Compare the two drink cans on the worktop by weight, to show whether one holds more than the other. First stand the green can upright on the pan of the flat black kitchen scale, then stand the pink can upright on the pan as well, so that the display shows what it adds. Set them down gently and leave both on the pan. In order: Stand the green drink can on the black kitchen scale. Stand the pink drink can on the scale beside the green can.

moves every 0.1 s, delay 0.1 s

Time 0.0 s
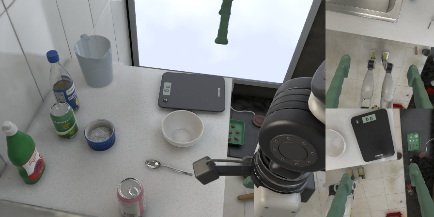C549 R545640451500600500518500598124e615542456 L539633306500600500518500598124e548522238

hold
R500501503500498503500
R501502506501496509500e525505511
R502503509501494513500
R501503510501493516500
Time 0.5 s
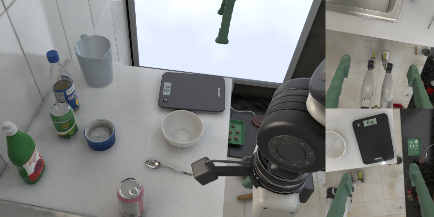C549 R545640452492600501514500599124e620543458 L539633306500600500518500598124e548522238

R500504510501493517500
R498504508500492517500
R496504507500492516500
R494505507500493516500
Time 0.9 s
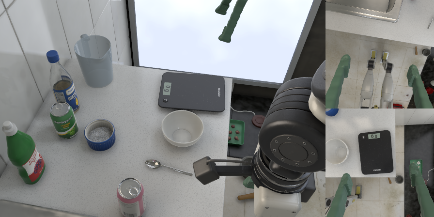C549 R545642456467595499502502600124e639557467 L539633307500600500518500598124e548522238

R493505506499493516500
R492505504499493515500
R490505502499493514500
R486506501498493515500e511571496
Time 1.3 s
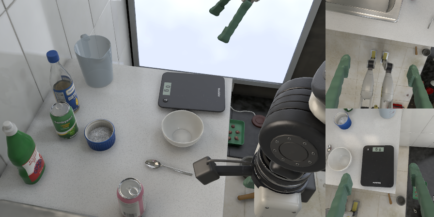C549 R541644458447584493491502600124e653584472 L539632307500600500518500598124e548522238

R483508499497493515500e508563492
R479510497497493516500e507554489
R472509495497493517500e503544489
R464511490497494516500e497533491 L500500500
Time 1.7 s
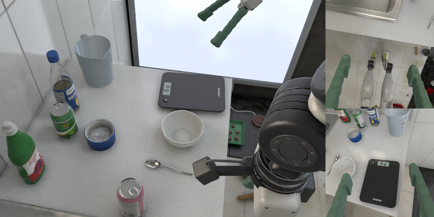C549 R533647458430569483479503598124e656612469 L539632306500600500518500598124e548522238

R458513485497495514460e487527493
R454513482498496512460e478524494
R454513480498497509461e470526492
R454513479498499506500e464526490
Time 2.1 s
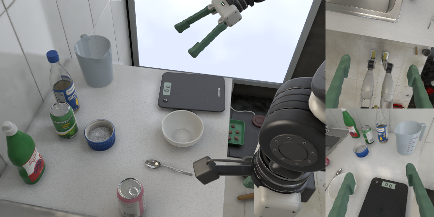C549 R515653451420555475471502596105e651624466 L539633307500600500518500598124e548522238

R454512478499500504500
R454512477
R454512476500501501500
R454512475501502500500
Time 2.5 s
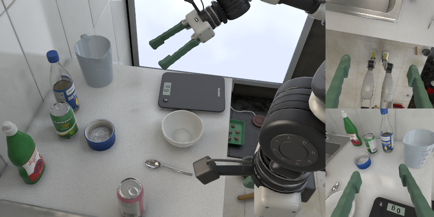C549 R495658442418550473470502595084e634634461 L539633307500600500518500598124e548522238

R454512475501503499500
R454511475501503497500
R455512475501503496500
R455511475501504496500
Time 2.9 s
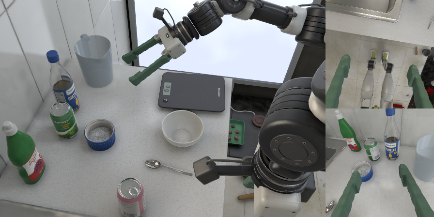C549 R475663431418553476473501596084e613641453 L539633307500600500518500598124e548522238

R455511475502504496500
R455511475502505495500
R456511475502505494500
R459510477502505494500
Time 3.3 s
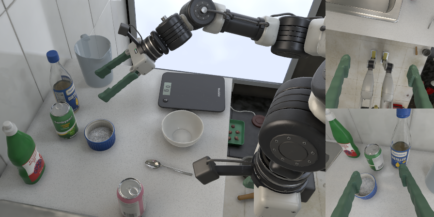C549 R455668420421558482478501598084e592640441 L539633307500600500518500598124e548522238

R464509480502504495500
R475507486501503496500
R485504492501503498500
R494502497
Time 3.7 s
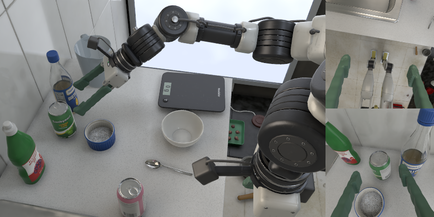C549 R442671412424564486482500598084e576634428 L539633306500600500518500598124e548522238

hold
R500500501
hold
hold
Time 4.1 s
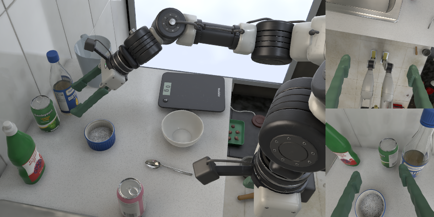C549 R441672411424564487483500599084e574634427 L539633306500600500518500598124e548522238

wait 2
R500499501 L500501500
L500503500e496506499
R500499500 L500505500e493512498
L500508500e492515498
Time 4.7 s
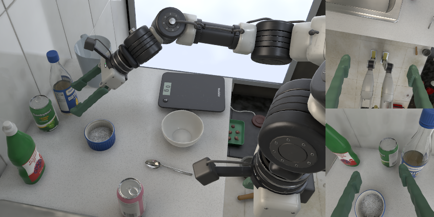C549 R441671411424564487483500599084e574634427 L539633306500600500518500598124e547523238

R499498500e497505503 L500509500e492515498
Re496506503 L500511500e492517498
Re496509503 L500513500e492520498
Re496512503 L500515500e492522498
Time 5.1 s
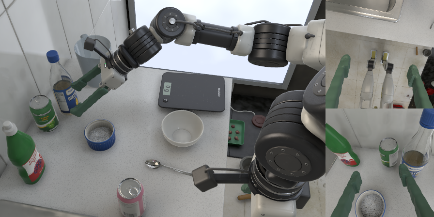C549 R441671411424564487483500599084e573637428 L539638306500600500518500598124e544530237

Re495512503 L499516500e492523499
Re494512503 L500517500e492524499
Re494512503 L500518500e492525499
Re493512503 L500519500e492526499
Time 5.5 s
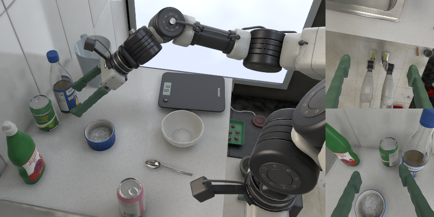C549 R441671411424564488484500599084e571643429 L539646306500600500518500598124e540540236

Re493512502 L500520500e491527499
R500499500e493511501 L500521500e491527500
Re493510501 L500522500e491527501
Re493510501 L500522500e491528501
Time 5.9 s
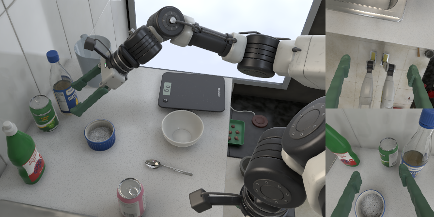C549 R441671411424564488484500599084e569648431 L539654306500600500518500598124e536552236

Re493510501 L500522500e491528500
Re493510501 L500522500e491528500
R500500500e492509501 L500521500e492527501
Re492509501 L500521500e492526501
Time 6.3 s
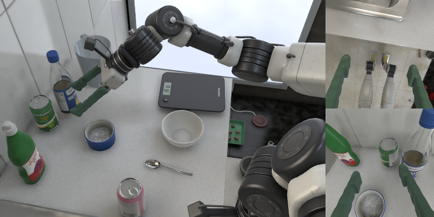C549 R441671411424564488484500599084e566653431 L539664306500600500518500598124e532564236

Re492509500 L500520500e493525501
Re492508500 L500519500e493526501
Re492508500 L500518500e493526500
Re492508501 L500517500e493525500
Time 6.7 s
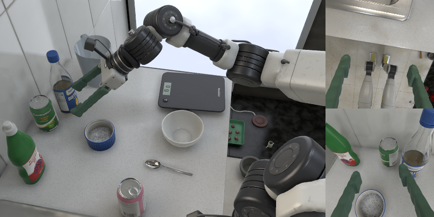C549 R441671411424564488484500599084e563657432 L539673306500600500518500598124e529575237

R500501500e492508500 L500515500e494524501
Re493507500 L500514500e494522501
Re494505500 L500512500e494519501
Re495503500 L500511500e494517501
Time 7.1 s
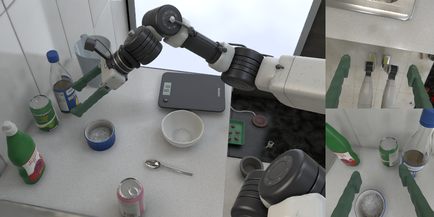C549 R441671411424564487483500599084e560661432 L539679306500600500518500598124e526586237

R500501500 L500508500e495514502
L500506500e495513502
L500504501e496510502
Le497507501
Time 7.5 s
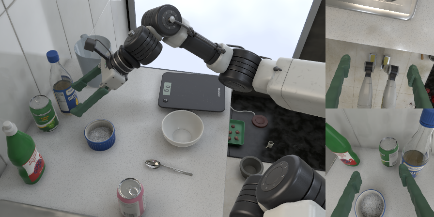C549 R441671411424564487483500599084e558662432 L539682306500600500518500598124e523592237

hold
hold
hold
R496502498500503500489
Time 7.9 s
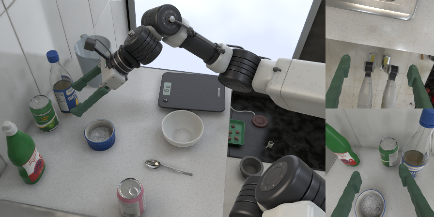C549 R441671411424564487483500599084e558663432 L539682307500600500518500598124e523594237

R492503496500507500500
R488504495500512501500
R487504494500516502500
R487504495500518502500
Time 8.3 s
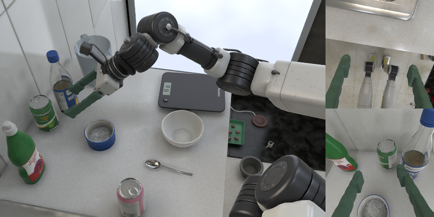C549 R437673410423563497496500600073e556663429 L539682307500600500518500598124e523594237

R488503495500518502500
R489502496500518502500
R490503496501518503500
R489504497501518503500
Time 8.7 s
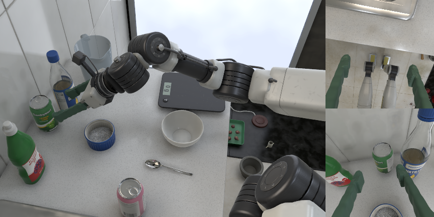C549 R432674408423561518523501597073e552665422 L539682307500600500518500598124e523594237

R489505499501518502500
R488505499501518502500
R488506500501517502500
R486508503501515502500
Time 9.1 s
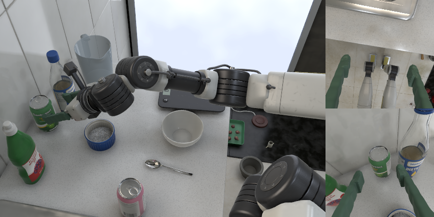C549 R427676407429559539548500588073e548663414 L539682307500600500518500598124e523594237

R485509505501512501500
R487508506501507501500
R491506505
R496503503
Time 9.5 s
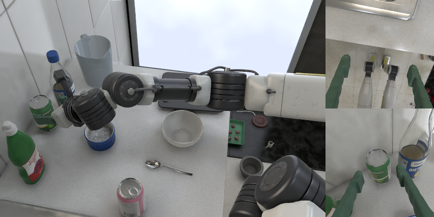C549 R421679409435558550561500579073e544656406 L539682306500600500518500598124e523594237

R499501502500500500500
hold
hold
R496503501
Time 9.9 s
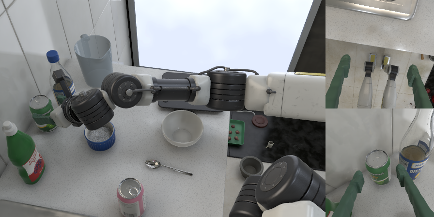C549 R420680410435557550561500579073e543656406 L539682306500600500518500598124e523594237

R493507504
R490509506
R489509508
R489509508
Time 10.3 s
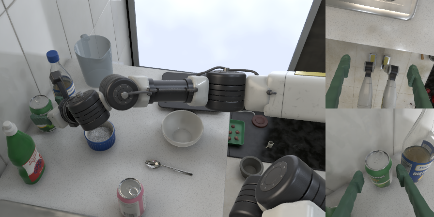C549 R417683412435558550561500579073e543654404 L539682307500600500518500598124e523594237

R490509507
R490509507
R491508507
R492507506
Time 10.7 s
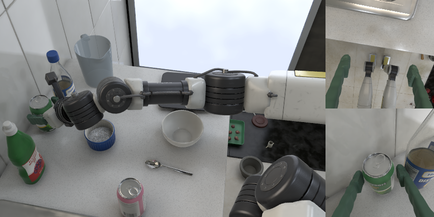C549 R413687415435558550561500579073e541652400 L539682307500600500518500598124e523594237

R493506505
R495504503
R497502503e498494493
hold
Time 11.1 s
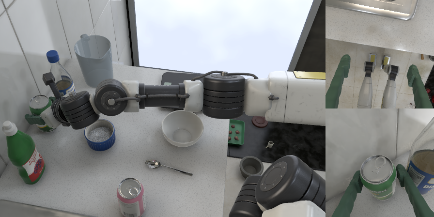C549 R410689417435558550561500579073e540649395 L539682307500600500518500598124e523594237

R499500500
hold
R500500500500500500486
hold
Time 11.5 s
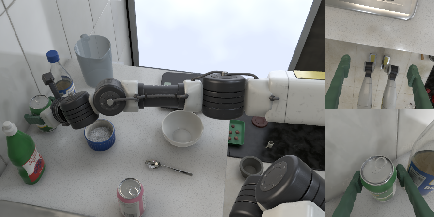C549 R410689417435557550561500579073e540648394 L539682307500600500518500598124e523594237

hold
hold
hold
R500497500500500500493
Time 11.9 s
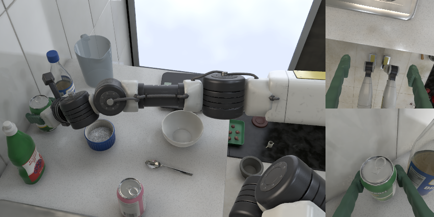C549 R410689418435557550561500579064e540648394 L539682307500600500518500598124e523594237

R500493499500500500504
R500484497
R501477494
R505473490
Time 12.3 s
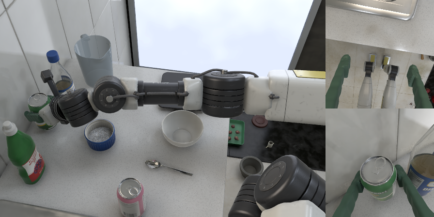C549 R410685417435557550561500579064e540647394 L539683307500600500518500598124e523594237

R509474488
R510478488
R509484490
R506492493
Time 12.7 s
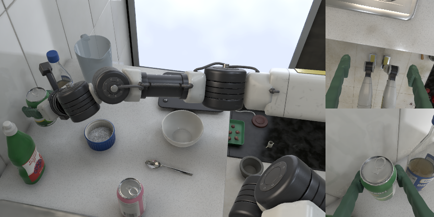C549 R413675412435557550561500579064e540646398 L539683307500600500518500598124e523594237

hold
hold
R500499500
hold
R501494500e501499500 L501496499e498502500
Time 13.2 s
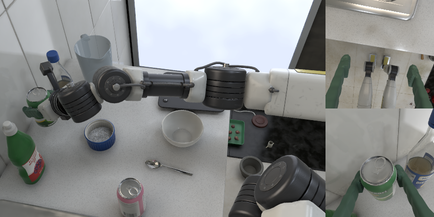C549 R414674411435557550561500579064e540646399 L539683307500600500518500598124e523594237

R501487500e503497499 L501489499e498498501
R501479499500500501500e504492497 L500483500e501487500
R501474499e504486495 L501478500e504479500
R501471499e503482493 L501473500500500501500e506475499
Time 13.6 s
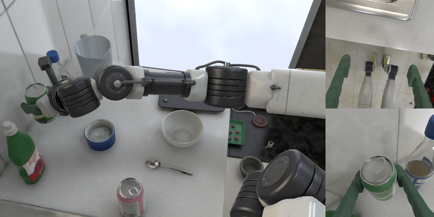C549 R414669411435557550561500579064e541644398 L539678306500600500518500598124e523591237

R500472500e502481493 L500473500e506475499
R500477500e502482494 L500478500e505479499
R500482500e502484495 L500482500e503482499
R500482499e502483494 L500482500e503482499
